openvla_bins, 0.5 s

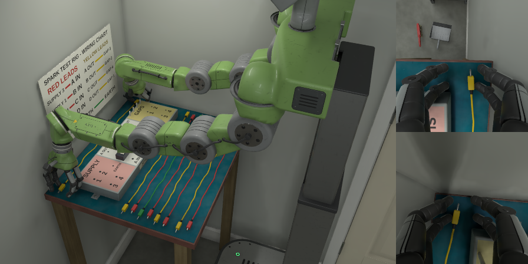R -251 -149 1836, 9 40 91, 97 17 -17, 29, tips 18 -22 147, 18 23 147, -18 28 147, -18 -27 147. L -453 190 1431, -11 89 44, -93 -24 27, 49, tips 18 34 147, 18 -31 147, -18 -32 147, -18 32 147. Base. Camera 1092, 2 -77 -64

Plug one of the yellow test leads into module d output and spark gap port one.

128 128 128 128 128 128 20 128 131 128 128 125 127 128 124 127 128 132 127 128 128 128 128 128 128 0 128 109 122 128 151 120 128 151 120 128 105 120 128 128 128
